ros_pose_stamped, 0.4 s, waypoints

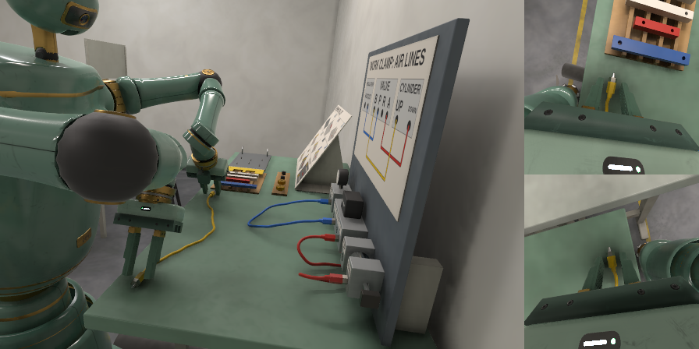R 355 -170 22, -6 -49 -87, -99 13 0, 30. L 411 258 21, 7 50 -86, 99 -13 0, 30. Base. Camera 557 -655 368, 0 95 -30, 100 2 7
right_pose: {position: {x: 0.3546, y: -0.1700, z: 0.0225}, orientation: {x: 0.636, y: -0.727, z: 0.171, w: 0.194}}
right_gripper: {position: 0.0295}
left_pose: {position: {x: 0.4108, y: 0.2576, z: 0.0211}, orientation: {x: -0.725, y: -0.637, z: -0.197, w: 0.171}}
left_gripper: {position: 0.0295}
base: {forward: 0.0000, left: 0.0000, turn_left: 0.000}

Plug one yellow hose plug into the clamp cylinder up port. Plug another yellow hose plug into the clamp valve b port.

right_pose: {position: {x: 0.3548, y: -0.1702, z: 0.0175}, orientation: {x: 0.636, y: -0.727, z: 0.171, w: 0.192}}
left_pose: {position: {x: 0.4105, y: 0.2571, z: 0.0156}, orientation: {x: -0.726, y: -0.637, z: -0.197, w: 0.170}}
